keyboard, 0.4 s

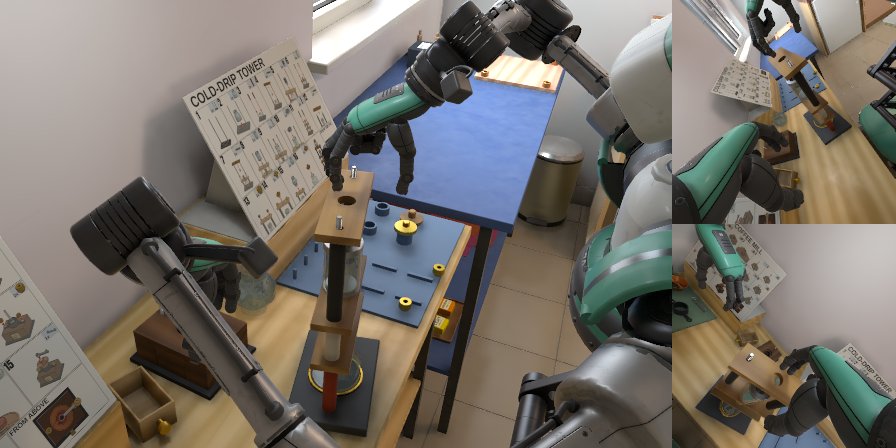R 62 393 698, 0 100 -1, -99 0 14, 69, tips 15 5 124, 24 88 126, 6 89 126, -10 40 65, -21 39 58. L -117 464 493, 0 100 0, -19 0 -98, 66, tips 15 -6 124, 24 -86 125, 6 -87 126, -10 -40 66, -21 -39 60. Base. Camera 1565, 2 55 83, 100 -4 0

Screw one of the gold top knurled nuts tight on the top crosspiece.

R> d1 little 0 0 1
